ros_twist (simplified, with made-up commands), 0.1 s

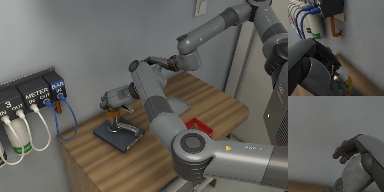R 571 -319 188, 58 21 -79, 61 -75 25, 67, tips 17 5 123, 27 88 125, 6 88 125, -16 88 121. L 665 -154 161, 31 -43 -85, -85 -53 -4, 32, tips 20 -22 123, 26 -71 125, 6 -70 124, -14 -43 56. Base. Camera 435 595 796, 11 -78 -61, -99 -16 2

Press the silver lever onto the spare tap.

right_twist: {linear: {x: 0.000, y: 0.000, z: 0.000}, angular: {x: 0.00, y: 0.00, z: 0.00}}
right_gripper: {position: 0.066}
right_thumb: {thumb_x: 0.000, thumb_y: 0.000, thumb_z: 0.000}
right_index: {index_x: 0.000, index_y: 0.000, index_z: 0.000}
right_middle: {middle_x: 0.000, middle_y: 0.000, middle_z: 0.000}
right_ring: {ring_x: 0.000, ring_y: 0.000, ring_z: 0.000}
left_twist: {linear: {x: 0.000, y: 0.000, z: -0.047}, angular: {x: 0.00, y: 0.00, z: 0.00}}
left_gripper: {position: 0.017}
left_thumb: {thumb_x: 0.000, thumb_y: 0.000, thumb_z: 0.000}
left_index: {index_x: 0.000, index_y: 0.000, index_z: 0.000}
left_middle: {middle_x: 0.000, middle_y: 0.000, middle_z: 0.000}
left_ring: {ring_x: 0.000, ring_y: 0.000, ring_z: 0.000}
cmd_vel: {linear: {x: 0.000, y: 0.000}, angular: {z: 0.00}}
